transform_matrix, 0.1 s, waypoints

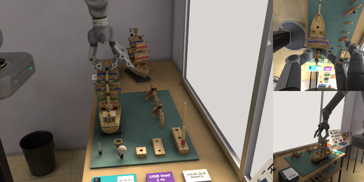R 432 214 280, 5 3 -100, 99 15 5, 9, tips 0 -18 175, 30 94 176, 0 14 178, -30 105 172. Base. Camera 598 -830 668, -4 90 -43, 100 3 -3
matrix: -0.153 0.987 0.049 0.432 0.988 0.152 0.033 0.214 0.025 0.053 -0.998 0.280; gripper: 0.009; thumb: 0.000 -0.018 0.175; index: 0.030 0.094 0.176; middle: 0.000 0.014 0.178; ring: -0.030 0.105 0.172
base: 0.000 0.000 0.000

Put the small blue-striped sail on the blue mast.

matrix: -0.159 0.986 0.050 0.432 0.987 0.158 0.030 0.214 0.022 0.054 -0.998 0.281; gripper: 0.014; thumb: 0.000 -0.022 0.175; middle: 0.000 0.017 0.178; ring: -0.030 0.106 0.172
base: 0.001 0.000 0.000
